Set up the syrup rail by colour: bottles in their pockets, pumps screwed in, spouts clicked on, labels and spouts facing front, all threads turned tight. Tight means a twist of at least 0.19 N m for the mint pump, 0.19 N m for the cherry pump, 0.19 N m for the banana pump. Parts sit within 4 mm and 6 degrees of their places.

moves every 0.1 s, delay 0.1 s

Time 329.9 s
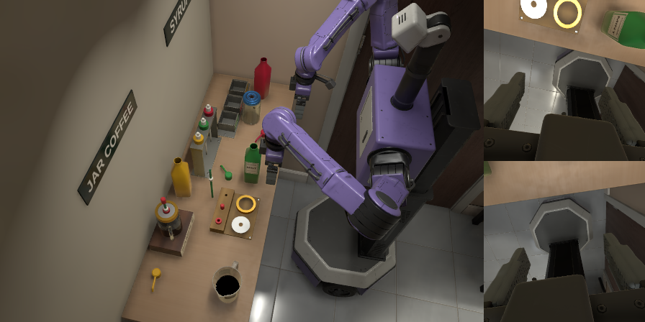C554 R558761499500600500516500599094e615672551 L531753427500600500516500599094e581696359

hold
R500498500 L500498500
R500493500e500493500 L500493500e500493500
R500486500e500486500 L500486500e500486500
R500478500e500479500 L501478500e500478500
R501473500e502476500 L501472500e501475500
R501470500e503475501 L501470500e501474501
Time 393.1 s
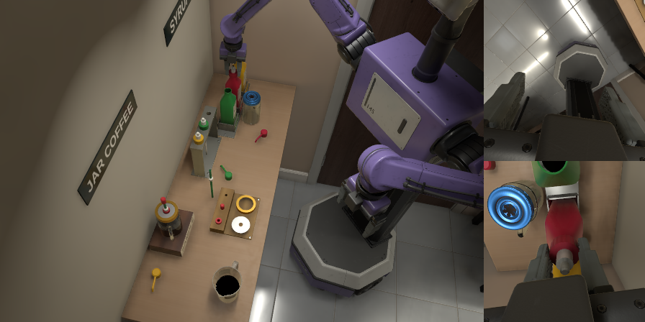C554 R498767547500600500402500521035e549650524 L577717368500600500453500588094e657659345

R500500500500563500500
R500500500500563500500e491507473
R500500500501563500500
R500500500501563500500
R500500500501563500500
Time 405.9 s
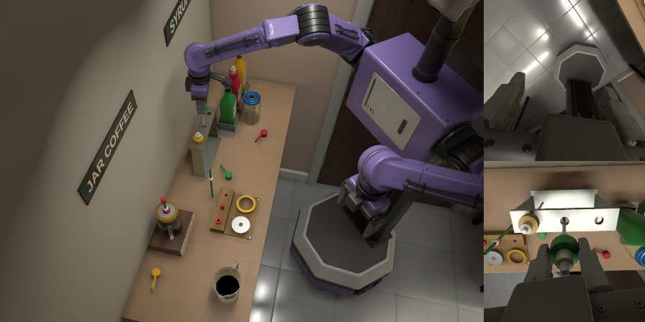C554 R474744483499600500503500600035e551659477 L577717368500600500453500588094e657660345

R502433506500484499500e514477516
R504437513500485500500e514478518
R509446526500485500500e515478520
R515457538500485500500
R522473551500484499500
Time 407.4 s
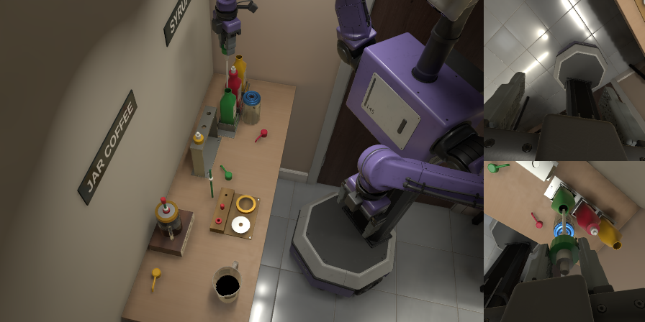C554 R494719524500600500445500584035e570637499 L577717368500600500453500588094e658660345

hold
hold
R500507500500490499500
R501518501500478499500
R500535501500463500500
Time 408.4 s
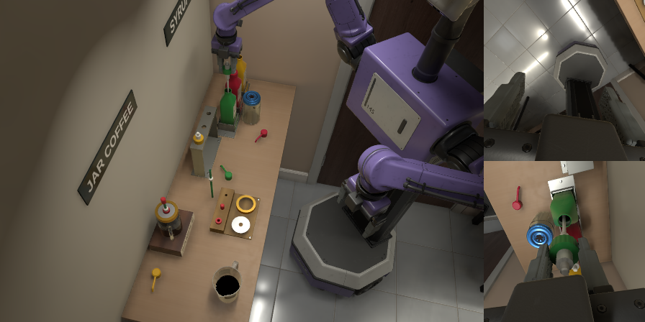C554 R494745524501600500401501516035e561640510 L577717368500600500453500588094e658660345

R500547499500453501500
R500532499500464501500
R500516499500479501500
R500506500
hold
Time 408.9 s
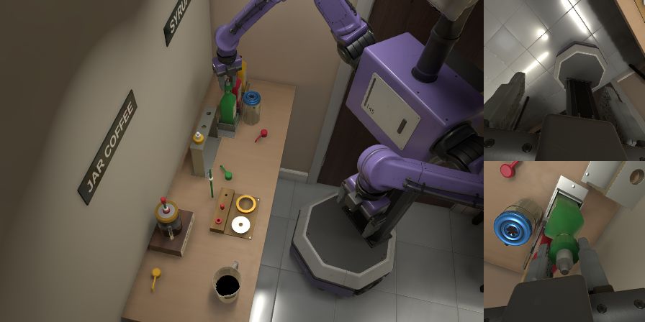C554 R493762524500600500409500458035e552646521 L577717368500600500453500588094e658660345

hold
hold
R500503500
R500507500
R500511500
R500512500
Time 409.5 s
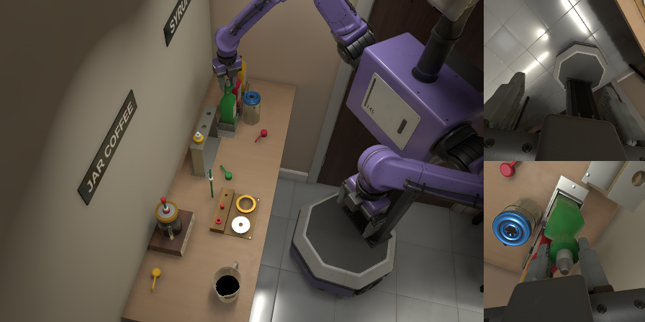C554 R494763524500600500410500457035e551647521 L577717368500600500453500588094e657660345

R500511500
R500509501e494504497
R501506501
hold
hold
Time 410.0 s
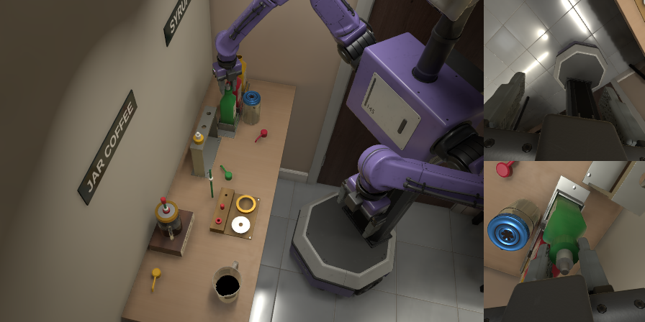C554 R494767524500600500410500457035e549649521 L577717368500600500453500588094e657659345

hold
R500503500500523500500
R500503500500546500500
R500503500500562500500
R500503500500565500500
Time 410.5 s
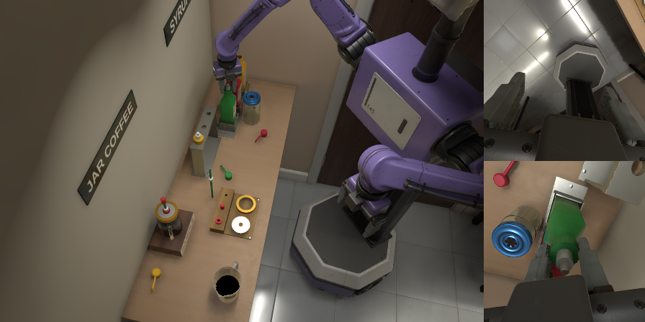C554 R494767524500600500402500480035e548649517 L577717368500600500453500588094e657659345

R500503500500566500500e495505469
R500503500500566500500
R499503500500566500500
R499503501500567500500
R499503501500567500500e496510472
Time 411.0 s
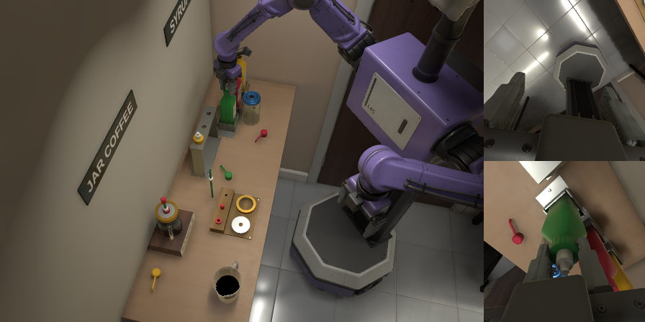C554 R494767524500600500432500573035e547650505 L577717368500600500453500588094e657659345

R499504501500566500500
R499504501500566500500
R499504501501566500500
R499504501500567500500e497513477
R499504501500566500500
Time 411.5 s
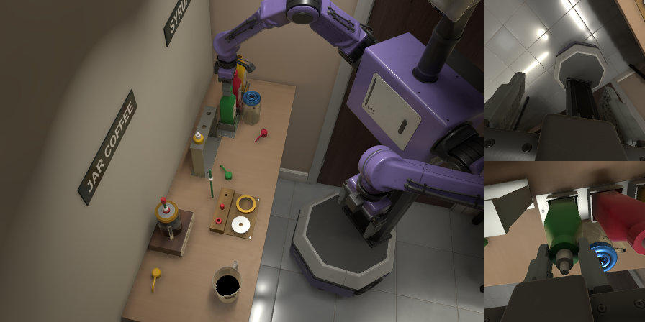C554 R494767524500600500528500596035e546654494 L577717368500600500453500588094e658659345

R499504501500566500500
R499504501501566500500
R500504502501567499500e498513483
R500504502500567499500e498513483
R500504501500566499500e498512485
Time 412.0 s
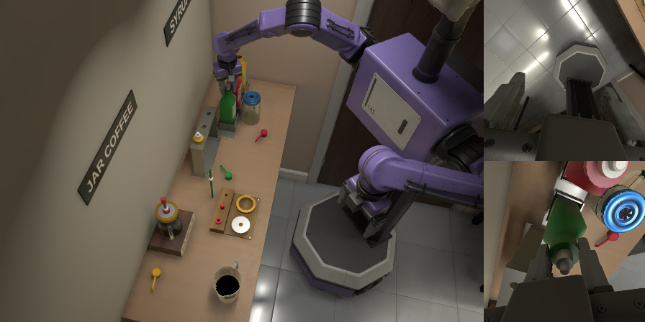C554 R494767524500600500597500525035e546659485 L577717368500600500453500588094e658660345

R501504501500566499500e498511487
R501504501500566499500e498511488
R501504501500566499500
R501504501500566499500
R501504500500566499500e499509492
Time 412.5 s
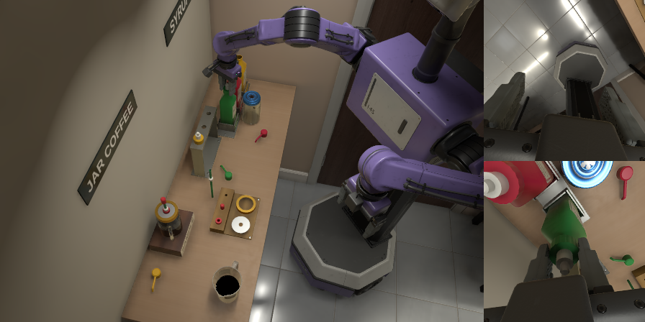C554 R493767524499600500571500430035e545663480 L577717368500600500453500588094e657659345

R501504501500567499500e499509492
R501504500500563499500e499509492
R501504500500543499500e498506495
R501504500500521499500
hold
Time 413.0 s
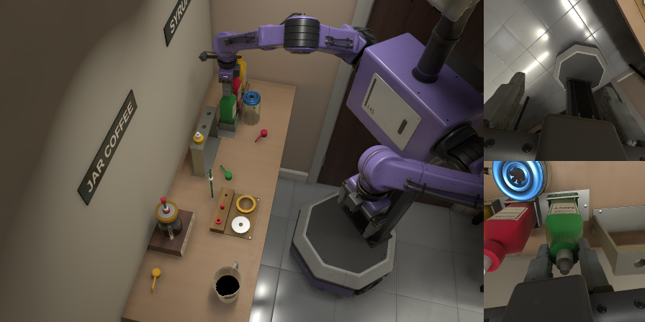C554 R493767524499600500484500401035e545666476 L577717368500600500453500588094e657659345

hold
hold
R499500500500500500500
hold
hold
hold
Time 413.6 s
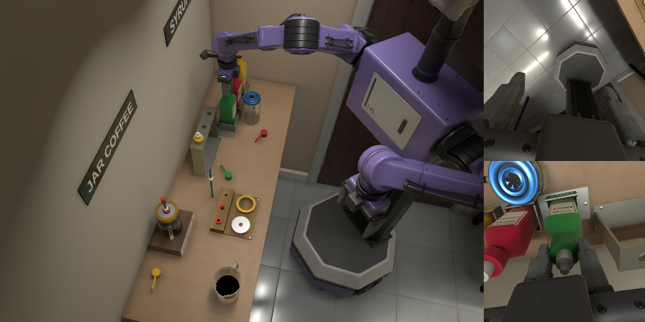C554 R493767524500600500479500402035e545666476 L577717368500600500453500588094e657659345

hold
hold
R501502500500499500511
R502503500499495500500
R502503500499477500500
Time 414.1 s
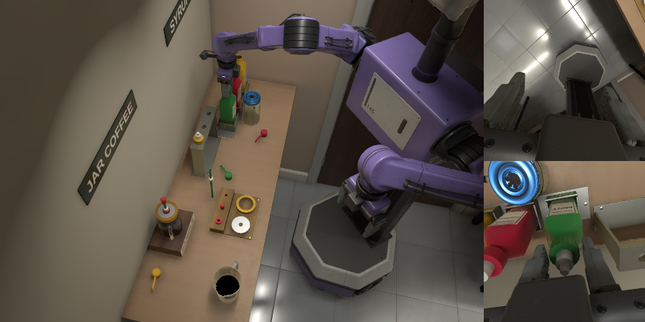C554 R493768524500600500480500402046e545666476 L577717368500600500453500588094e657659345

R501500500500456500500e500496504
R500499500500441500500
R500499500500437500500e500495505
R500500500500436500500
R500500500500436500500
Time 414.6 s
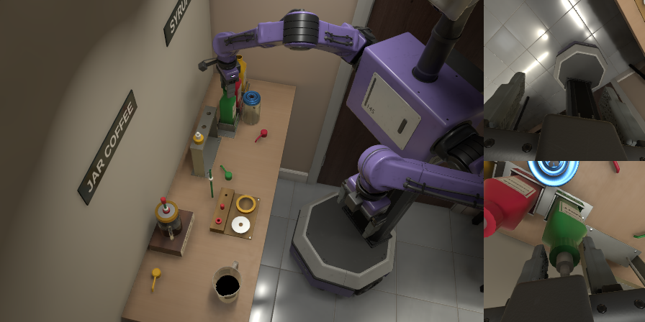C554 R494768524500600500552500414046e545664479 L577717368500600500453500588094e657659345

R500500500500436500500e501492509
R500499500500437500500
R500499500500437500500e501493509
R500499500500437500500
R500499500500436500500e501492511
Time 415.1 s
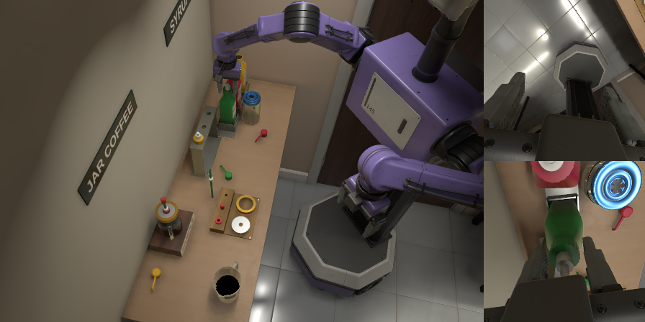C554 R494768524500600500600500497046e545661483 L577717368500600500453500588094e657659345

R500499501500436500500
R501500500500436500500
R500500500500437500500e501490516
R500499500500437500500
R500499500500436500500e501491517
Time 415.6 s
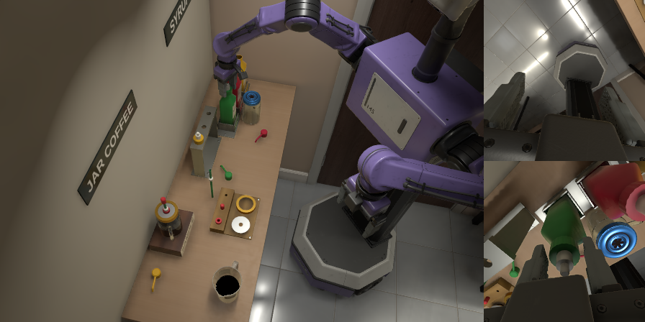C554 R494768524500600500556500583046e546657489 L577717368500600500453500588094e657659345

R500499500500436500500
R501500500500436500500
R500500500500437500500
R500500500500437500500e502493523
R500500500500437500500
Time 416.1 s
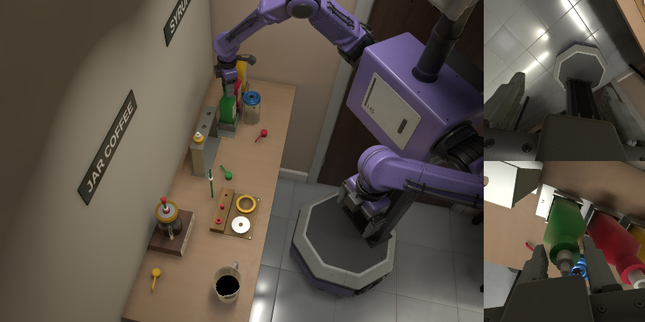C554 R494768524500600500460500592046e546652499 L577717368500600500453500588094e657659344

R500499500500436500500
R500499500500436500500
R500500500500437500500e502496525
R500500501500437500500
R500500500500440500500
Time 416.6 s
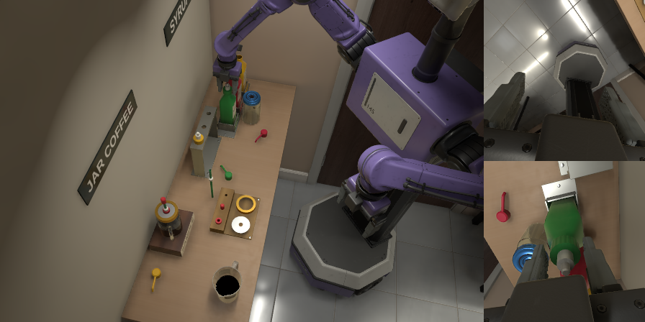C554 R494767524500600500401500515046e547649511 L577717368500600500453500588094e657659345

R500500500500453500500
R500500499500470500484
R500500500500485500500
R500500500500493500500
hold
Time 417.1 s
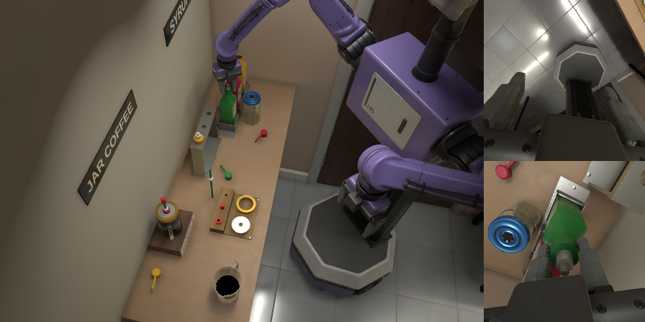C554 R494767524501600500409500459034e548649519 L577717368500600500453500588094e657659344

hold
R500500500500500501493
R500500500500500501504
hold
hold
hold
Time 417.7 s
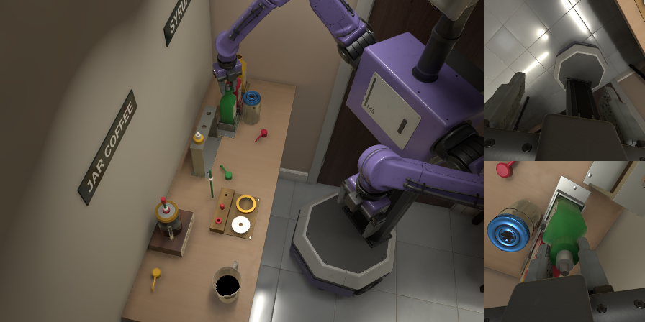C554 R494767524500600500409500458034e548649519 L577717368500600500453500588094e657659344

hold
R500500500500523500500
R500500500500546500500
R500500500500562500500e497501469
R500500500500564500500
R500500500500564500500
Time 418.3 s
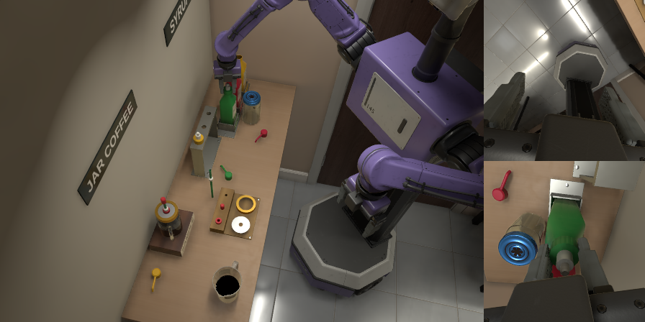C554 R494768524500600500400500501034e548649514 L577717368500600500453500588094e657659344

R500500500500564500500
R500500500501564500500
R500500500501564500500e497508471
R500500500500564500500
R500500500501565500500
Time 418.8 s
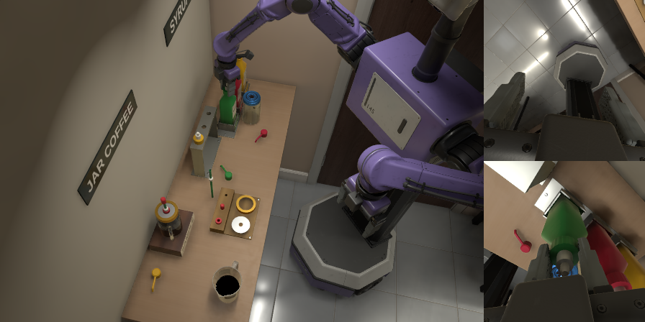C554 R494768524500600499448500586034e546651501 L577717368500600500453500588094e657659345

R500500500500565500500e498511474
R500500500500564500500
R501500501500564499500
R500500500500564499500
R501500500500565499500e498511482
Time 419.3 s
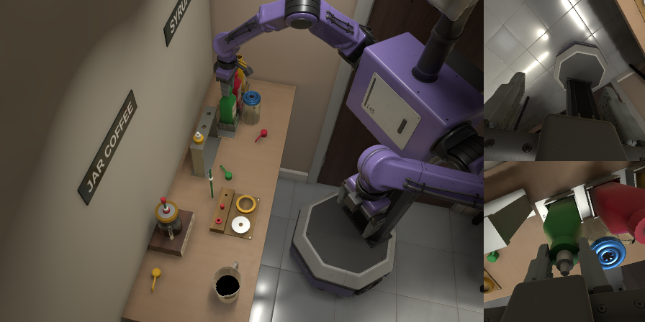C554 R493768524500600500546501589034e546656490 L577717368500600500453500588094e657659345

R501500500500565499500
R501500500500565499500
R501500500500564499500e499510487
R501500500500564499500
R501500500500564499500
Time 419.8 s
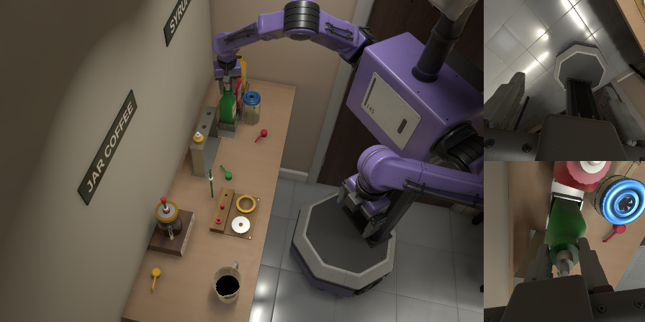C554 R493768524500600500600500507034e545660483 L577717368500600500453500588094e657659344

R501500500500565499500e499509489
R501500500500565500500
R501500500500565500500
R501500500500562499500e499508493
R501500500500549500500
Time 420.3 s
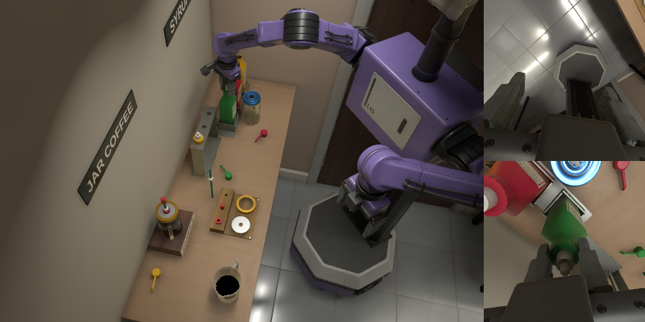C554 R493768524500600500559500419034e545664479 L577717368500600500453500588094e657659344

R500500500500534500500
R500500500500523500500
R500500500499520500500
R501500500499519500500
R501500500499519500500
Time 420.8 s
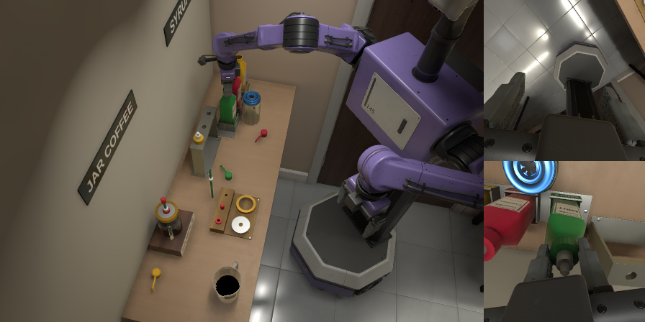C554 R493768524500600500506500400034e545666477 L577717368500600500453500588094e657659345

R501500500499515500500e500503497
R501500500499511500500
R501500500500500500500
hold
hold
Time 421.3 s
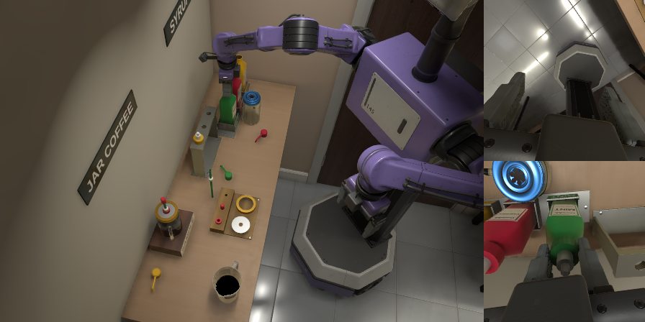C554 R493768524500600500490500401035e545667476 L577717368500600500453500588094e658659345

hold
hold
R500499500500499500517
hold
hold
hold
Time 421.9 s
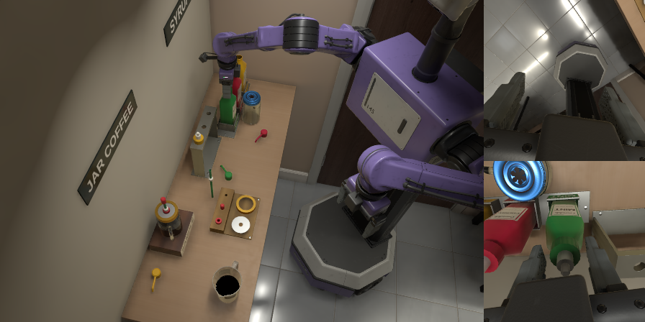C554 R494768524500600500492500400051e545666476 L577717368500600500453500588094e657659345

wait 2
R500492500500497500500
R500482500500492500500
R500469499500483500500
R500462496500475500500
R498460492500465500500
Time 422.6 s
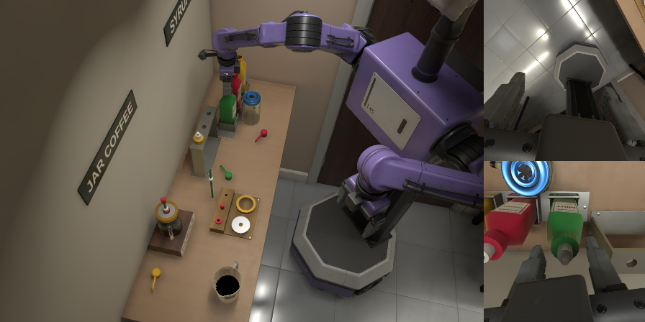C554 R493763524500600500501500400051e547663476 L577717368500600500453500588094e657659345

R496464487500457500500
R490471475500453499500e516480505
R485479463500451499500e514484505
R480488452500451500500e509487508
R478495447500450500500
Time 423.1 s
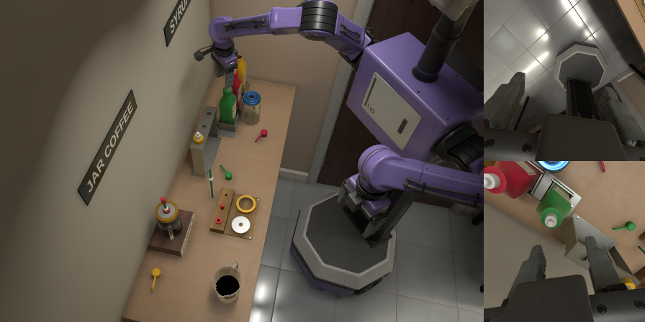C554 R490747515500600500562500422051e555654477 L577717368500600500453500588094e657659345

R476500444500451500500
R476503444500451500500
R476505444499451500500
R477505445499451500500
R479505449499451500500
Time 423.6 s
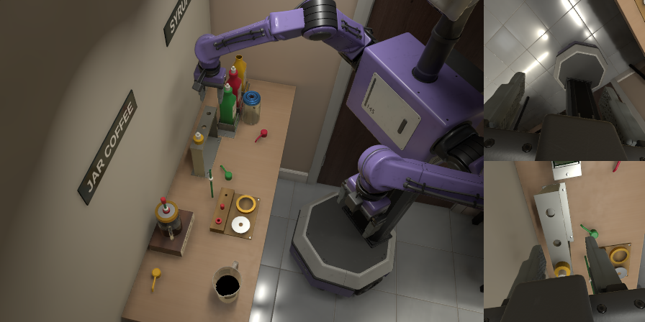C554 R480747490500600501599500489051e554655477 L577717368500600500453500588094e657659345

R481506455499451500500e486515498
R484511464499451500500e486516499
R487518472500451500500
R491529481500451500500
R494538487499452500500
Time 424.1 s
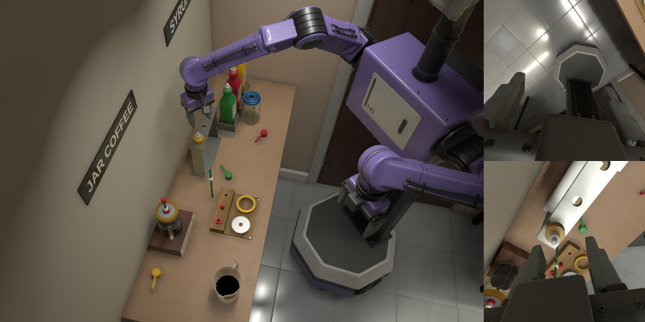C554 R472751471500600501578499562051e548662477 L577717368500600500453500588094e658659345

R497541494499458500500
R499538497499465500500
R500529500500475501500
R501521500500484501500
R501511500500492500500
